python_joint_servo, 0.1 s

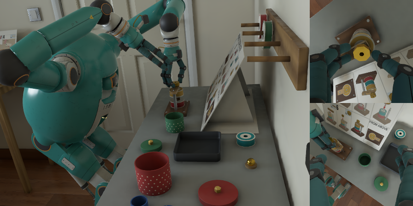R joints 32 112 39 130 115 -65 116, 432 -196 1032, 51 43 -74, 61 -79 -4, 126, tips 0 -75 146, 12 74 147, -12 74 147. L joints 144 48 -91 107 -67 80 147, 436 0 883, 0 -1 -100, 48 88 -1, 37, tips 0 28 145, 12 -27 147, -12 -26 147. Torso joints 313. Base. Camera 735 -1157 1287, -30 88 -38, 95 27 -12
right.servo_j([0.560, 1.948, 0.682, 2.263, 2.001, -1.129, 2.017])
right.gripper.move(0.126)
right.move_thumb(0.000, -0.075, 0.146)
right.move_index(0.012, 0.074, 0.147)
right.move_middle(-0.012, 0.074, 0.147)
left.servo_j([2.510, 0.832, -1.580, 1.859, -1.167, 1.394, 2.567])
left.gripper.move(0.037)
left.move_thumb(0.000, 0.028, 0.145)
left.move_index(0.012, -0.027, 0.147)
left.move_middle(-0.012, -0.026, 0.147)
torso.move(0.313)
base.move(0.000, 0.000, 0.000)

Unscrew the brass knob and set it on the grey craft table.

left.servo_j([2.462, 0.836, -1.519, 1.865, -1.201, 1.430, 2.176])
left.gripper.move(0.038)
left.move_middle(-0.012, -0.027, 0.147)
